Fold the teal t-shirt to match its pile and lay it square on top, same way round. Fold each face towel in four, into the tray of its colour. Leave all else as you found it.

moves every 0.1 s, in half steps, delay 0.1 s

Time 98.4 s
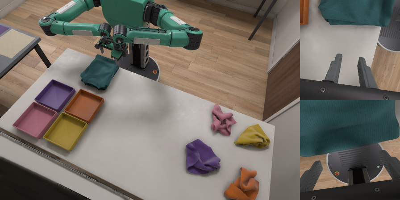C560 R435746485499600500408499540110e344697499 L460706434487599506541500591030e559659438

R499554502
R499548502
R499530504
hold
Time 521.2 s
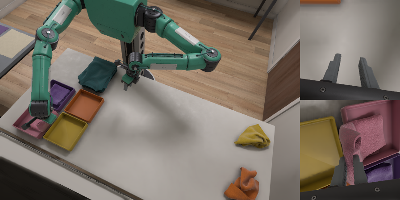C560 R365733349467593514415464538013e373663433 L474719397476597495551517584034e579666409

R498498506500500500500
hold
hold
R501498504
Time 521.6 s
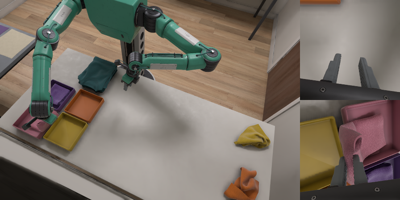C560 R365733350467593514415464538013e373663433 L474719397476597495551517584034e579666409

hold
R493484508499500498500
R484468512496500493500
R477456514495500488500
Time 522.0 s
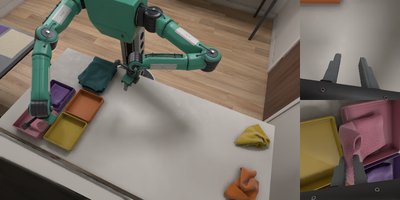C560 R364730350469594513414466538013e369659434 L474719397476597495551517584034e579666409

R476456516496500486500
R479456515495500488500
R479456515495500488500e464466516
R479456515493500488500
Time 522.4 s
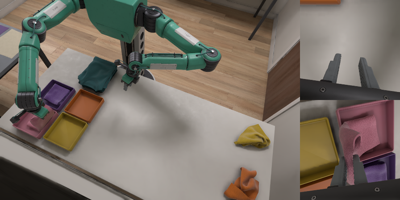C560 R359720353479597509411477539012e358651439 L474719397476597495551517584034e579666409

R479456515493500488500
R476454516495500488500
R476450518497500489500
R475446520497500491500
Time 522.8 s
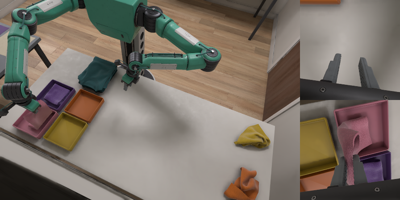C560 R355712355486599506410485540012e349644444 L474718397476597495551517584034e579666409

R475444522497500491500
R477446522497500491500
R477448520497500491500
R475446520497500491500
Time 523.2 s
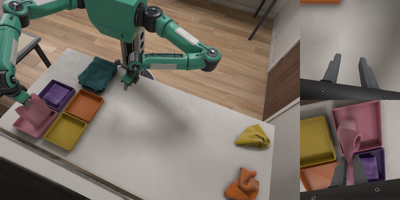C560 R350701359492600503409492540012e341638450 L474718397476597495551517584034e579666409

R475446520497500491500
R475448520496500493500
R477446522496500493500
R487462536
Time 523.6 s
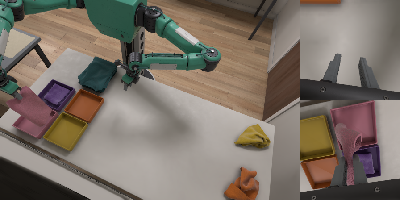C560 R345690363498600500408499540012e335634456 L474719397476597495551517584034e579666409

R499482552
R508492563501500498500e462478545
R509494567
R509492567
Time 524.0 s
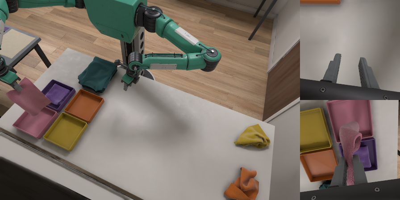C560 R346687374499600499408500540012e327629466 L474719397476597495551517584034e579666409

R510494564
R510494564
R510494564
R510494565
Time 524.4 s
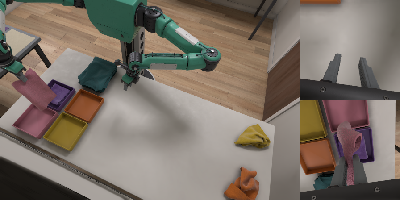C560 R349686389500600499408500540012e319626477 L474719397476597495551517584034e579666409

R510494565e477488543
R508492565e479486542
R508492563
R506496543
